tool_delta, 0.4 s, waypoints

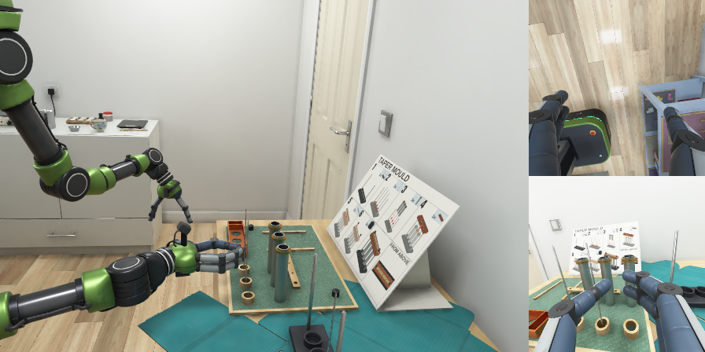R -42 453 783, 96 0 28, 28 0 -96, 15, tips 0 -17 146, 12 16 147, -12 15 147. L -322 658 1366, 1 100 1, 99 -1 -12, 126, tips 0 75 145, 12 -74 147, -12 -74 147. Base. Camera 1407, 2 33 95, 100 -5 0

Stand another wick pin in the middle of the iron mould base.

R499461491503500500501t500499500i500500500m500500500 L500500500500500500500 B500500500
